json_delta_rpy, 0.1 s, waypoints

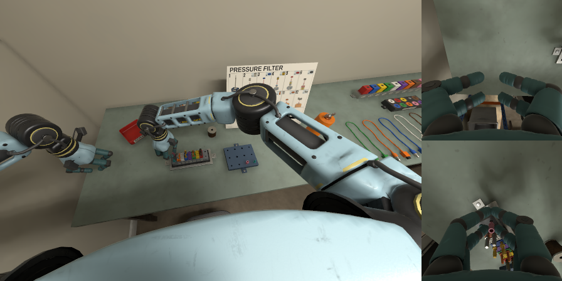R 435 116 66, 0 0 -100, 86 -51 0, 0, tips 19 -7 130, 19 6 130, -19 11 131, -19 -12 131. L 382 351 136, 0 0 -100, 0 -100 0, 20, tips 19 18 109, 19 -18 109, -19 -18 109, -19 18 109. Base. Head -11 58. Camera 121 -10 623, 51 -10 -85, -19 -98 0

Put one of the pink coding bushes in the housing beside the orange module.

{"right": {"position": {"x": -0.1, "y": 0.5, "z": -0.6}, "rotation": {"roll": 0.1, "pitch": 0.0, "yaw": 0.0}, "thumb": {"thumb_x": 0.0, "thumb_y": 1.7, "thumb_z": -0.7}, "index": {"index_x": 0.0, "index_y": -3.2, "index_z": -1.5}, "middle": {"middle_x": 0.0, "middle_y": -5.0, "middle_z": -1.5}, "ring": {"ring_x": 0.0, "ring_y": 4.8, "ring_z": -1.7}}, "left": {"position": {"x": -0.1, "y": 0.1, "z": 0.0}, "rotation": {"roll": -0.3, "pitch": -0.2, "yaw": -0.5}, "thumb": {"thumb_x": 0.0, "thumb_y": 0.0, "thumb_z": 0.1}, "index": {"index_x": 0.0, "index_y": -0.4, "index_z": 0.1}, "middle": {"middle_x": 0.0, "middle_y": -0.2, "middle_z": 0.1}, "ring": {"ring_x": 0.0, "ring_y": 0.0, "ring_z": -0.4}}, "base": {"forward": 0.2, "left": 0.0, "turn_left": 0.0}}
